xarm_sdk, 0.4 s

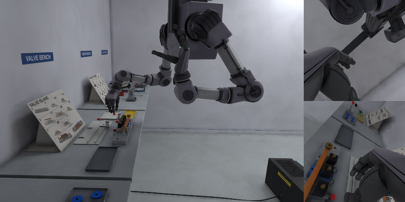R 381 -290 146, 0 0 -100, 54 84 0, 36, tips 15 21 124, 23 72 126, 5 72 126, -11 40 66, -27 37 59. L 244 278 573, 76 -17 62, 61 -13 -78, 96, tips 15 12 123, 26 -105 124, 5 -106 125, -16 -106 122, -40 -102 103. Base. Camera 520 1078 545, -27 -93 -24, -96 27 1
right.set_servo_cartesian([381.2, -290.0, 146.3, 180.0, -0.2, 147.4])
right.set_gripper_position(321)
right.move_thumb(14.6, 20.8, 124.1)
right.move_index(22.7, 72.2, 125.6)
right.move_middle(5.0, 72.0, 125.7)
right.move_ring(-11.3, 40.0, 65.9)
right.move_little(-27.0, 37.2, 59.0)
left.set_servo_cartesian([243.8, 277.7, 573.1, -51.5, 0.2, -102.7])
left.set_gripper_position(850)
left.move_thumb(15.0, 12.0, 123.1)
left.move_index(25.9, -105.5, 124.4)
left.move_middle(5.0, -106.2, 125.3)
left.move_ring(-16.1, -106.3, 121.7)
left.move_little(-39.7, -102.1, 103.2)
base.move(0.0, 0.0, 0.0)

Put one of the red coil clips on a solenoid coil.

right.set_servo_cartesian([381.8, -290.4, 133.6, 179.9, -0.1, 147.4])
right.set_gripper_position(285)
right.move_thumb(14.6, 23.8, 125.1)
right.move_index(22.7, 68.2, 125.6)
right.move_middle(5.0, 68.0, 125.7)
right.move_ring(-11.4, 40.5, 65.5)
right.move_little(-27.2, 37.2, 59.1)
left.set_servo_cartesian([244.2, 277.3, 573.2, -51.5, 0.2, -102.7])
left.move_thumb(15.0, 11.9, 123.1)
left.move_index(25.9, -105.4, 124.4)
